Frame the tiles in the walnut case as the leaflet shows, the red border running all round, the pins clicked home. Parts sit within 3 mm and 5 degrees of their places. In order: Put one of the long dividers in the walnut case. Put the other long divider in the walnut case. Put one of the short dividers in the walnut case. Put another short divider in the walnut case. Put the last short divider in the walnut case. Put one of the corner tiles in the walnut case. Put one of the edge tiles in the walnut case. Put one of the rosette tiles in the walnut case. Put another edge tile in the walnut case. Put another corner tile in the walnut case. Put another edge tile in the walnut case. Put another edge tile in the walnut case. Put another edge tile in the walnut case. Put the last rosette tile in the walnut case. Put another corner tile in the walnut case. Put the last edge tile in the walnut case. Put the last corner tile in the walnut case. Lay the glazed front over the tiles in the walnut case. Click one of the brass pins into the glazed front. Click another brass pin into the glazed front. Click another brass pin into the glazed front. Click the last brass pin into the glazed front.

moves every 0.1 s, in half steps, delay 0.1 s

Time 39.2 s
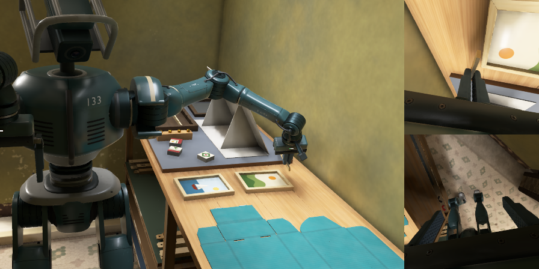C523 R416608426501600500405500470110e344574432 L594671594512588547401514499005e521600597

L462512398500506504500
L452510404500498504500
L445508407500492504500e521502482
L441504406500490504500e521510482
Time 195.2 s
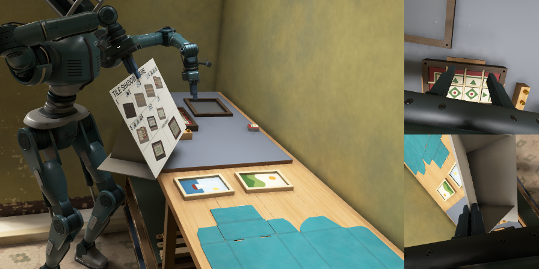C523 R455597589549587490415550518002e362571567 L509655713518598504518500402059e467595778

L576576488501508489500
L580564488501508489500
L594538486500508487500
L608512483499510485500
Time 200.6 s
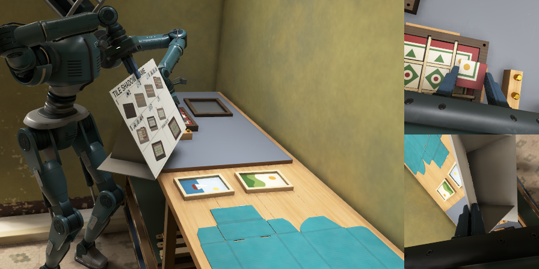C523 R455597589549587490415550518002e362571567 L485668686544589512527499404047e480592747

L417504483501494502500e510498440
L442508490501496502500
L468508494
hold
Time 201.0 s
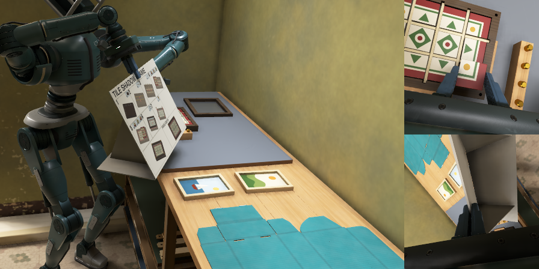C523 R455597589549587490415550518002e362571567 L472669683543589513531500405047e482592737

L497502499
L500500500
hold
L501498502
L501500504
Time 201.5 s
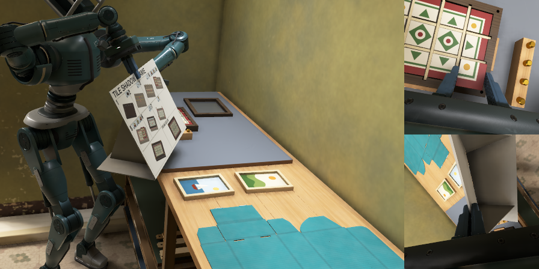C523 R455597589549587490415550518002e362571567 L472669683543589513531500405047e482592737

L499502504
L499506503
L501510502
L500512500
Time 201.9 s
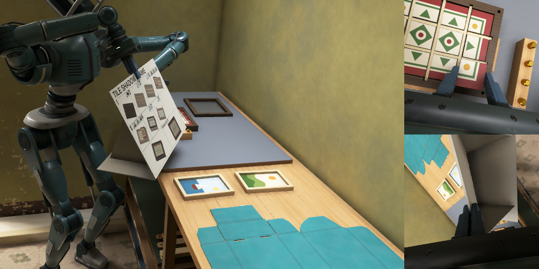C523 R455597589549587490415550518002e362571567 L472670684543589513531499405047e482593738

L500512500
L500510500
L500508500
hold
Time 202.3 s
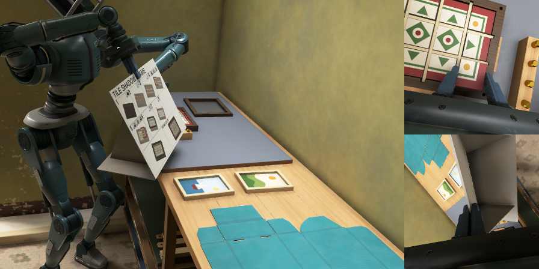C523 R455597589549587490415550518002e362571567 L472673684543589513531500405047e482594737

hold
L500498500499500498512
hold
hold
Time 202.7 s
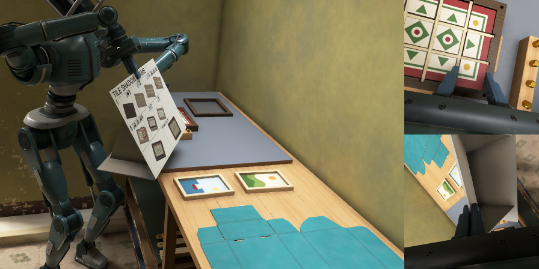C523 R455597589549587490415550518002e362571567 L472673684543589513531499405051e482594737

hold
hold
L498494507501500502500
L497486516500500506500
L496486539494500515500
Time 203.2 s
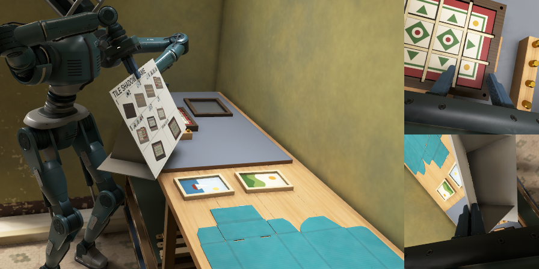C523 R455597589549587490415550518002e362571567 L472672685543589513531500405059e482594739

L494492565491500524500
L492484578490500528500
L492468572492500528500
L492440553494500521500
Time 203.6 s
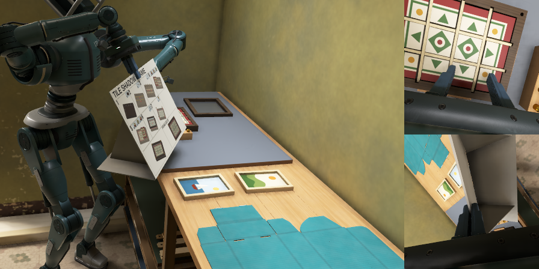C523 R455597589549587490415550518002e362571567 L471668698526596508531499405059e474594767

L495412537496500514500
L495398531497500511500
L497396528497500511500e463482542
L499396528497500511500
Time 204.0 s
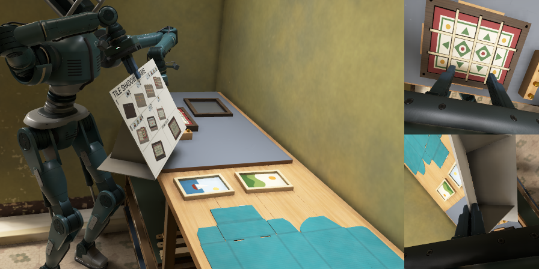C523 R455597589549587490415550518002e362571567 L470652706517599504530499405059e466593778

L497392528499500511500
L497394528499500511500
L499394528499500511500
L499398528499500509500
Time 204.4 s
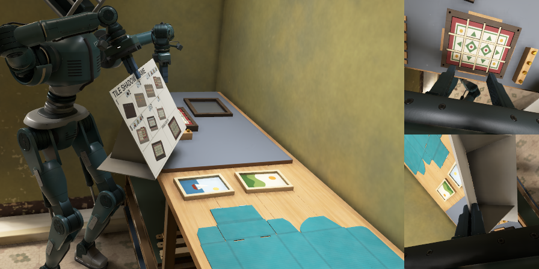C523 R455597589549587490415550518002e362571567 L469629712509600502530499405059e461591784

L498404526499500509500
L499422521499500509500
L500448513e497480497
L500474506501498502500
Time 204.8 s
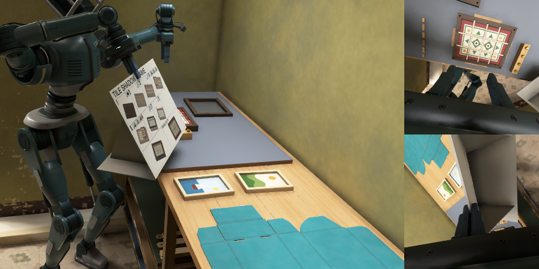C523 R455597589549587490415550518002e362571567 L469609717502600500530499405059e459587785

hold
hold
hold
hold
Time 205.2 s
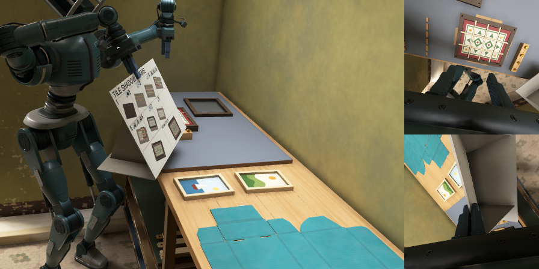C523 R455597589549587490415550518002e362571567 L469606718501600500531500405059e459586784

hold
B501499504
B502497514
B503494526
B505492538
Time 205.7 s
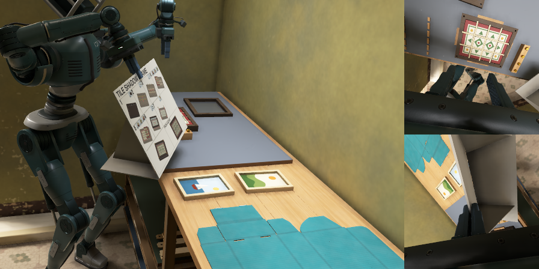C523 R459597591549587492414550515002e367571565 L467606721501600500534500406059e455586787

B507489549
B509488558
B510486566
B511485571
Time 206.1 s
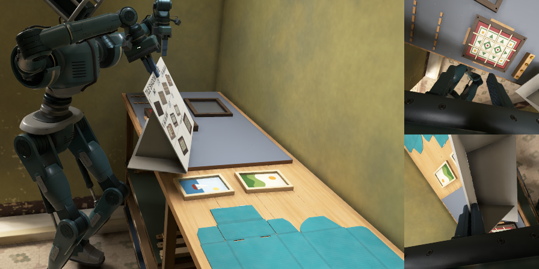C523 R475597602550587500413550500002e388571561 L461606731501600500550500413059e438586794

B511484575
B511484577
B511484577
B511485573
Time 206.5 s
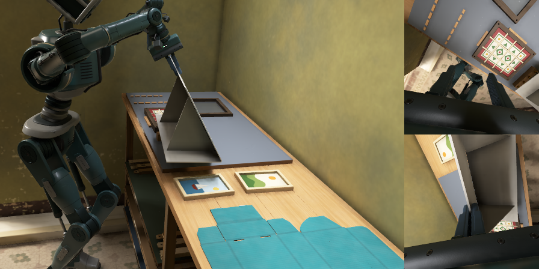C523 R493597621548587512415550480002e418571562 L450606744501600500568500427059e413586800

B511485569
B509486563
B508488555
B506491545
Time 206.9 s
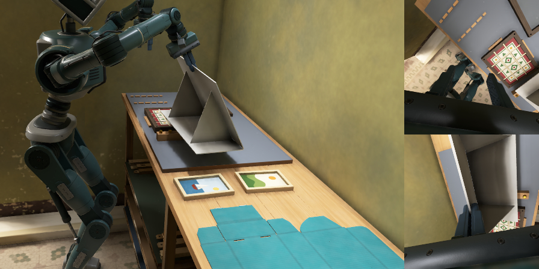C523 R504597640545587521421550465002e442571567 L438606752501600500581500441059e391586800

B505493534
B503496521
B501498509
hold
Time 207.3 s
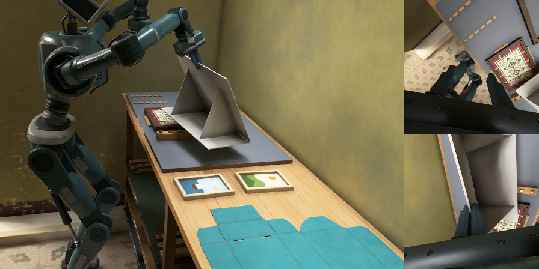C523 R507597648543587524423550459002e450571570 L434606755501600500585500447059e384586799

hold
hold
hold
R508502507501502498500
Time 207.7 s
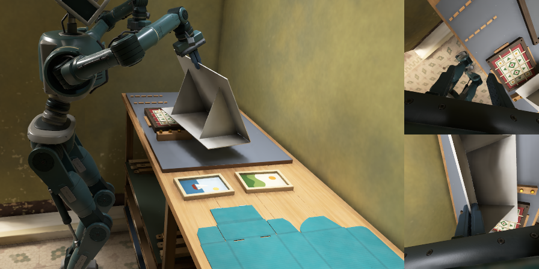C523 R507597648544587524423550459002e450571570 L434606755501600500585500447059e383586799

R520506519501504498500
R537514537500506500500
R551518551500510500500
R556522558501512498500
